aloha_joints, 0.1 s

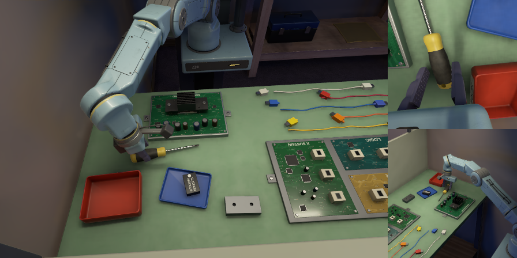R joints 20 64 -2 38 -15 97 26, 730 -207 39, 4 22 -97, 98 19 8, 40. Torso joints 464. Camera 1055 -79 570, -61 1 -79, 5 100 -3
[0.352, 1.125, -0.029, 0.657, -0.260, 1.690, 0.447, 0.56, 0.464]

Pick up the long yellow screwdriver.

[0.354, 1.127, -0.025, 0.695, -0.240, 1.637, 0.460, 0.56, 0.464]
